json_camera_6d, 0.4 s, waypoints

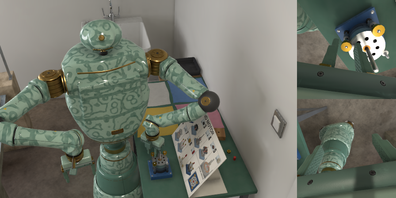R -279 315 1299, 3 77 64, -94 23 -24, 98. L 22 274 1603, 2 77 64, 83 34 -44, 31. Base. Camera 1335, -2 -77 -63
{"right": {"position": [-0.279, 0.315, 1.299], "rotation": [0.333, 0.594, -0.732, -0.943, 0.235, -0.238], "gripper": 0.098}, "left": {"position": [0.022, 0.274, 1.603], "rotation": [0.557, -0.542, 0.629, 0.830, 0.343, -0.440], "gripper": 0.031}, "base": [0.000, 0.000, 0.000]}

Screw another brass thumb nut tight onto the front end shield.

{"right": {"position": [-0.279, 0.315, 1.299], "rotation": [0.344, 0.591, -0.730, -0.939, 0.235, -0.252], "gripper": 0.098}, "left": {"position": [0.022, 0.274, 1.603], "rotation": [-0.368, -0.590, 0.719, 0.929, -0.251, 0.270], "gripper": 0.030}, "base": [0.000, 0.000, 0.000]}
